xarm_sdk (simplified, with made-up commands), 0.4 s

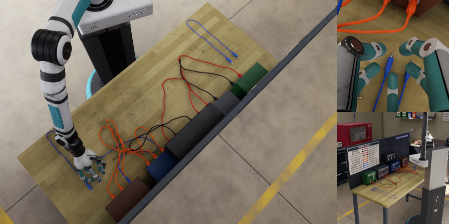R 693 -270 76, 65 15 -74, -1 -98 -21, 40, tips 0 -28 146, 27 -9 147, 17 23 147, -17 23 146, -27 -9 147. Base. Camera 894 -44 1351, -27 15 -95, 37 93 4
arm.set_servo_cartesian([693.0, -270.2, 76.0, -164.1, -39.5, -10.9])
arm.set_gripper_position(218)
arm.move_thumb(0.0, -28.4, 146.4)
arm.move_index(26.7, -8.6, 146.7)
arm.move_middle(16.6, 22.8, 146.5)
arm.move_ring(-16.8, 22.6, 146.1)
arm.move_little(-27.2, -9.1, 146.8)
base.move(0.0, 0.0, 0.0)

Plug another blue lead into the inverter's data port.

arm.set_servo_cartesian([695.8, -275.3, 59.7, -164.3, -39.7, -11.0])
arm.set_gripper_position(220)
arm.move_thumb(0.0, -28.1, 146.7)
arm.move_index(26.7, -9.0, 147.0)
arm.move_middle(16.2, 22.2, 146.5)
arm.move_ring(-17.1, 22.8, 146.2)
arm.move_little(-27.5, -9.2, 146.9)
